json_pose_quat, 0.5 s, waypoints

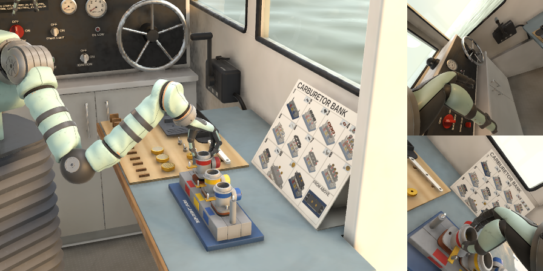R 277 -627 144, 0 -2 -100, 85 -53 1, 32, tips 13 15 104, 18 60 105, 4 60 105. L 440 369 383, 0 0 -100, -100 0 0, 81, tips 13 10 103, 18 -89 104, 3 -89 105. Base. Camera -817 -1516 786, 72 58 -39, 63 -78 0
{"right": {"position": [0.277, -0.627, 0.144], "rotation": [0.011, 0.876, 0.483, -0.005], "gripper": 0.032, "thumb": [0.013, 0.015, 0.104], "index": [0.018, 0.060, 0.105], "middle": [0.004, 0.060, 0.105]}, "left": {"position": [0.440, 0.369, 0.383], "rotation": [0.002, -0.707, 0.707, 0.000], "gripper": 0.081, "thumb": [0.013, 0.010, 0.103], "index": [0.018, -0.089, 0.104], "middle": [0.003, -0.089, 0.105]}, "base": [0.000, 0.000, 0.000]}

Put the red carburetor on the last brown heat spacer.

{"right": {"position": [0.277, -0.626, 0.127], "gripper": 0.018, "thumb": [0.014, 0.031, 0.101], "index": [0.017, 0.051, 0.103], "middle": [0.003, 0.056, 0.104]}, "left": {"rotation": [0.000, -0.707, 0.707, 0.000]}, "base": [0.000, 0.000, 0.001]}
